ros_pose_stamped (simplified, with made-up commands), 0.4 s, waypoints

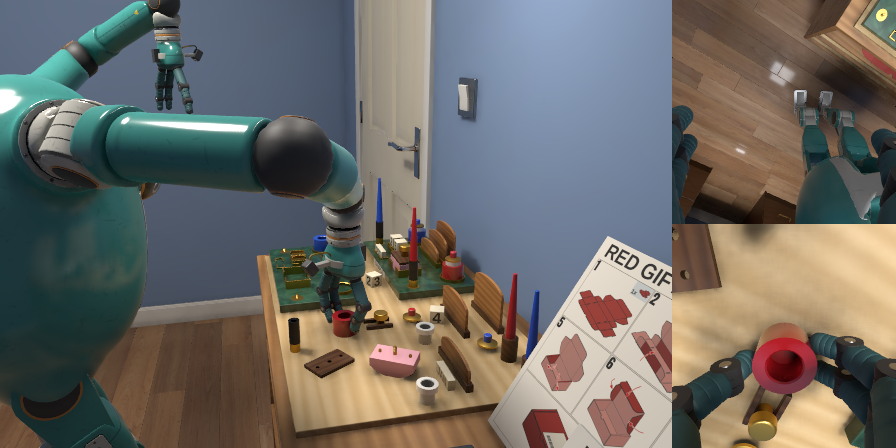R 379 -354 41, 0 1 -100, 1 100 1, 38, tips 0 -28 146, 12 27 147, -12 26 147. L 358 254 383, 0 -1 -100, 0 -100 1, 126, tips 0 75 145, 12 -74 147, -12 -74 147. Base. Camera -181 -1047 507, 59 75 -31, 78 -62 -3
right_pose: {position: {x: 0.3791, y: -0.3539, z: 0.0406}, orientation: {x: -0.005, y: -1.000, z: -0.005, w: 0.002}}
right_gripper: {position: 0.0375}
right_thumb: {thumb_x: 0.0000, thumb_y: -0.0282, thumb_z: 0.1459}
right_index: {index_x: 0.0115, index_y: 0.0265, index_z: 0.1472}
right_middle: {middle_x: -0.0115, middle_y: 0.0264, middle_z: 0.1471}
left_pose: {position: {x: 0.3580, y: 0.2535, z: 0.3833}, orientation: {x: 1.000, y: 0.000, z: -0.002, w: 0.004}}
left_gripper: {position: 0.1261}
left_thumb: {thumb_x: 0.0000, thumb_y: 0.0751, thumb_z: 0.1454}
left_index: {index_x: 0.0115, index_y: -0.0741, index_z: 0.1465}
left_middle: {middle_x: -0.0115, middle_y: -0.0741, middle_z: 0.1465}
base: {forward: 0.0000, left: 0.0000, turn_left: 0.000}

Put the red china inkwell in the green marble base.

right_pose: {position: {x: 0.3803, y: -0.3523, z: 0.0506}, orientation: {x: -0.006, y: -1.000, z: -0.005, w: 0.002}}
right_gripper: {position: 0.0203}
right_thumb: {thumb_x: 0.0000, thumb_y: -0.0156, thumb_z: 0.1421}
right_index: {index_x: 0.0115, index_y: 0.0173, index_z: 0.1442}
right_middle: {middle_x: -0.0115, middle_y: 0.0180, middle_z: 0.1442}
left_pose: {position: {x: 0.3577, y: 0.2530, z: 0.3823}, orientation: {x: 1.000, y: 0.000, z: -0.002, w: 0.004}}
base: {forward: -0.0001, left: -0.0001, turn_left: 0.000}
